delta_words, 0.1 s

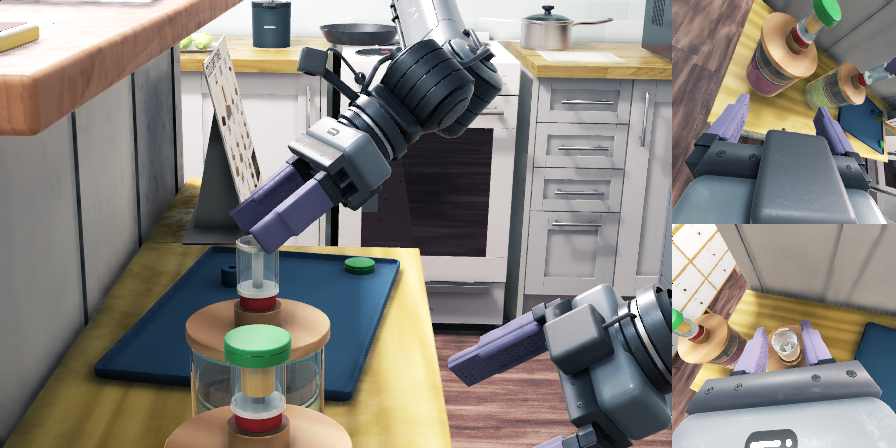R -67 267 871, -75 57 -34, -41 0 91, 47. L 105 333 624, -78 57 24, -2 -41 91, 94. Base. Camera 516, 0 29 96, 100 -1 0

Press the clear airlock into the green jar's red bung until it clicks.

R up 9 tipaway 0 L right 0 B500500500
